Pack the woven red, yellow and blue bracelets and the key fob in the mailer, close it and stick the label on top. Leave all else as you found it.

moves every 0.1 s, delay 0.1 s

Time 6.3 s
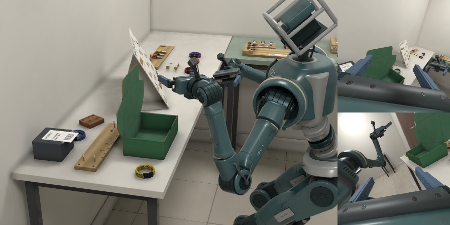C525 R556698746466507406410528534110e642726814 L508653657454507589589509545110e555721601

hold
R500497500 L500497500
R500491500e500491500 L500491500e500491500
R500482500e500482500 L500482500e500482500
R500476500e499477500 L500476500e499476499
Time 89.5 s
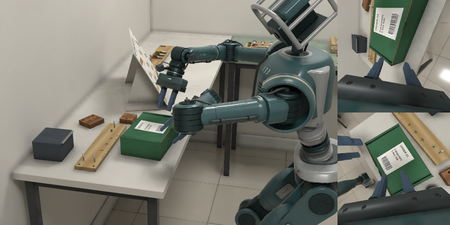C525 R499702706470587460419500559043e572668779 L500710658436575518572566480055e519654574

R512480538 L487477463497500489500
R510483531 L489481469498500490500
R506490518 L494489482
R502496506 L498496494499500498500
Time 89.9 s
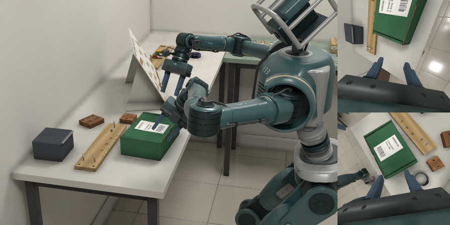C525 R504694721470586459419500559055e580666785 L495701644448584515581554478055e528649561

hold
hold
R500501500
hold
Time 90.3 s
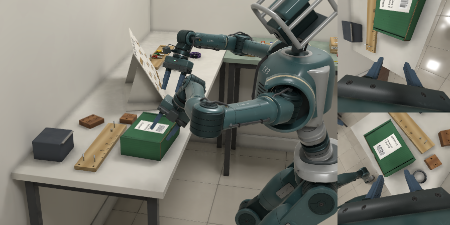C525 R504693721471587459419500558055e580665784 L495701643449585514582553477055e528649561

hold
R500501500
hold
hold
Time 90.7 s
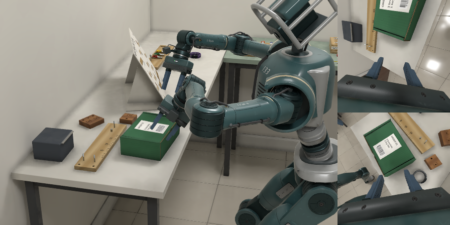C525 R504694721471587459419500558055e580666784 L495701643449585514582553477055e528649561

hold
hold
hold
hold
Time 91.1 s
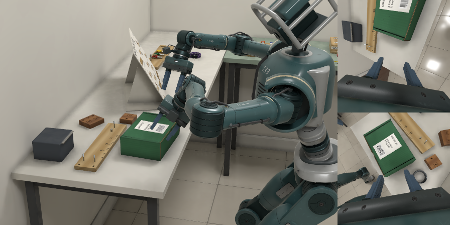C525 R504694721471587459419500558055e580666784 L495701643449585514582553477055e528649561

done
